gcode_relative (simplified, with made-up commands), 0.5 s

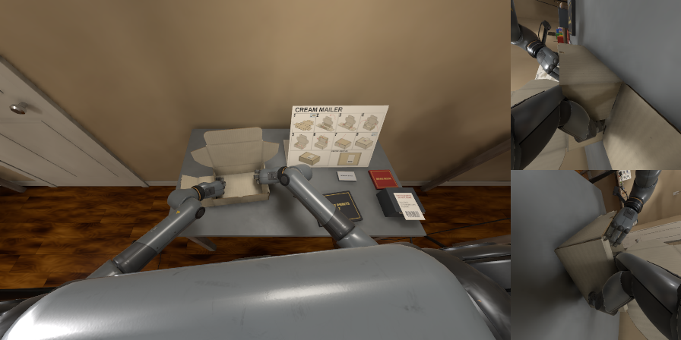R 510 -94 814, 56 4 -83, -3 100 3, 15, tips 17 36 121, 25 68 124, 6 67 124, -14 65 120. L 501 134 803, 72 3 -69, -1 100 3, 0, tips 17 -37 123, 24 -51 125, 6 -50 124, -13 -48 120. Base. Head -6 58. Camera 116 -8 1524, 53 -5 -85, -10 -99 0

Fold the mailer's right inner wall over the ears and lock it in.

T1 G91 G1 X1.3 Y0.1 Z-5.7 A-0.9 B-3.3 C-0.5 S0.0
T1 M100 (thumb) 1.8 6.5 -2.5
T1 M100 (index) -0.3 -2.8 -0.9
T1 M100 (middle) 0.0 -2.7 -0.6
T1 M100 (ring) 0.3 -2.4 -0.3
T2 G91 G1 X0.0 Y0.0 Z0.0 A0.0 B0.0 C0.0 S0.4
